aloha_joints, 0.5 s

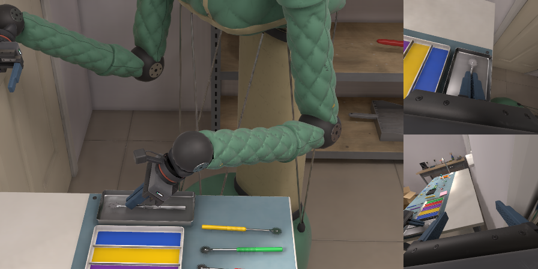R joints 9 0 -3 121 48 -71 144, 732 -70 1028, 61 73 -30, 76 -65 -2, 110. L joints -12 7 13 127 40 -83 140, 571 290 833, 53 -43 -73, -63 -78 0, 4. Torso joints 783. Camera 1073 1250 1859, -47 -64 -61, -80 60 -1
[-0.207, 0.130, 0.221, 2.209, 0.699, -1.455, 2.443, 0.03, 0.155, 0.006, -0.045, 2.104, 0.842, -1.248, 2.522, 1.00, 0.783]

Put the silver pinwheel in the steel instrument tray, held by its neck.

[-0.213, 0.126, 0.220, 2.197, 0.696, -1.441, 2.432, 0.00, 0.155, 0.006, -0.044, 2.104, 0.842, -1.248, 2.522, 1.00, 0.783]
